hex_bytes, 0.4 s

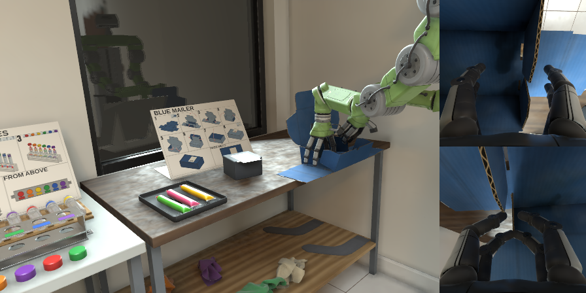R 536 350 1430, -34 80 49, -82 0 -57, 17, tips 19 -17 146, 18 16 147, -18 6 144, -18 -4 143. L 382 385 1269, -3 100 3, -78 0 -62, 102, tips 19 62 151, 18 -56 151, -18 -71 147, -18 70 148. Base. Camera 426, -2 24 97, 100 7 0

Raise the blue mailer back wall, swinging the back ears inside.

8028007FC800800800DD78008008008008008008007A97D88007CC81D8858F16B07EF6F98170007FB8557DC8007657D1800800800800800800800800800
